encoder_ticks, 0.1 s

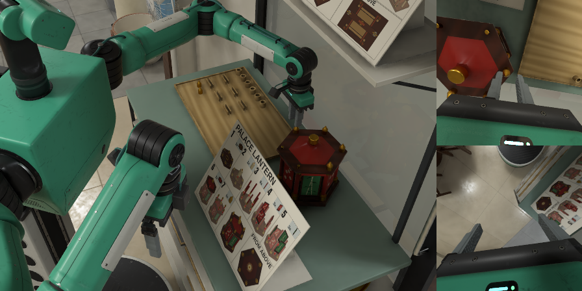R joints 101 46 -65 115 -67 115 -104, 456 -208 1308, 0 0 -100, 0 100 0, 110. L joints 82 67 -83 95 87 -89 69, 587 452 1052, 1 0 -100, -66 75 -1, 27. Torso joints 726. Base. Camera 733 -708 2064, -23 68 -70, 95 31 -2
3202,2572,1305,3359,1285,3361,866,110,2984,2808,1099,3134,3032,1034,2838,27,726,0,0,2048

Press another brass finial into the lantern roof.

3203,2572,1305,3360,1286,3361,868,110,2993,2866,1116,3185,3047,1010,2855,27,726,0,0,2048
